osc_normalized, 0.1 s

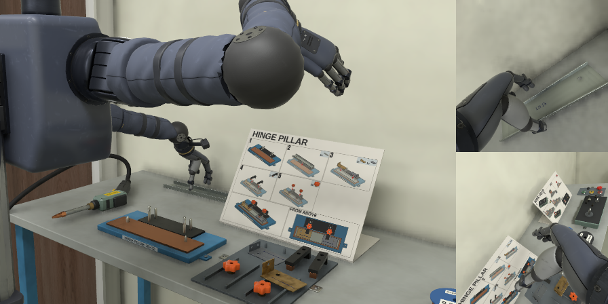R 434 -373 469, 70 43 -57, 39 -90 -21, 96, tips 15 -12 123, 21 106 124, 4 106 125, -13 107 122, -28 104 102. L 747 246 29, 0 0 -100, -99 -11 0, 77, tips 15 0 125, 24 -92 126, 6 -93 125, -10 -40 66, -21 -39 60. Base. Camera -451 -894 535, 74 63 -23, 65 -76 3

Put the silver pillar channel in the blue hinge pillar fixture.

[0.000, 0.000, 0.000, 0.000, 0.000, 0.000, -1.00, 0.000, 0.000, 0.000, 0.000, 0.000, 0.000, 0.000, 0.000, 0.000, 0.000, 0.000, 0.000, 0.000, 0.000, 0.000, 0.001, 0.000, -0.042, 0.000, 0.000, 0.000, -0.61, 0.000, 0.000, 0.000, 0.000, 0.000, 0.000, 0.000, 0.000, 0.000, 0.000, 0.000, 0.000, 0.000, 0.000, 0.000, 0.000, 0.000, 0.000]
